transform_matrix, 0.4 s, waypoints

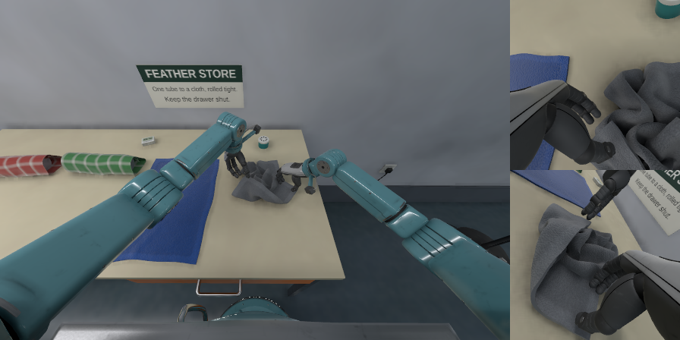R 542 -127 827, 1 1 -100, 69 72 1, 42, tips 15 18 124, 21 76 125, 4 75 125. L 568 50 861, -35 -40 -85, -56 -64 53, 43, tips 16 -18 124, 21 -76 125, 4 -76 125. Base. Head 0 49. Camera 142 0 1373, 66 0 -75, 0 -100 0
right matrix: -0.720 0.693 0.006 0.542 0.693 0.720 0.011 -0.127 0.003 0.012 -1.000 0.827; gripper: 0.042; thumb: 0.015 0.018 0.124; index: 0.021 0.076 0.125; middle: 0.004 0.075 0.125
left matrix: 0.754 -0.555 -0.351 0.568 -0.657 -0.642 -0.396 0.050 -0.005 0.529 -0.849 0.861; gripper: 0.043; thumb: 0.016 -0.018 0.124; index: 0.021 -0.076 0.125; middle: 0.004 -0.076 0.125
base: 0.000 0.000 0.000
head: 0.002 0.851

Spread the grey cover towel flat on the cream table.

right matrix: -0.720 0.694 0.007 0.542 0.694 0.720 0.011 -0.126 0.003 0.012 -1.000 0.824; thumb: 0.015 0.019 0.124; index: 0.022 0.075 0.125; middle: 0.004 0.075 0.124
left matrix: 0.754 -0.555 -0.351 0.564 -0.657 -0.642 -0.395 0.045 -0.006 0.529 -0.849 0.850; thumb: 0.015 -0.018 0.124
